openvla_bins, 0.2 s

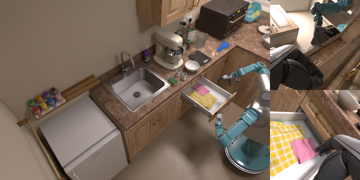R 952 -69 2058, 8 66 75, -87 -32 38, 96, tips 15 -12 123, 21 105 124, 4 106 125. L 836 251 1967, 15 -19 97, -3 98 20, 0, tips 15 -41 123, 21 -51 125, 4 -48 124. Base. Camera 2399, -6 -66 -75

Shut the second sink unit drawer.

128 128 128 128 128 128 255 128 128 128 128 128 128 128 128 128 122 122 134 129 125 124 1 128 128 128 128 128 128 128 128 128 128 128 128
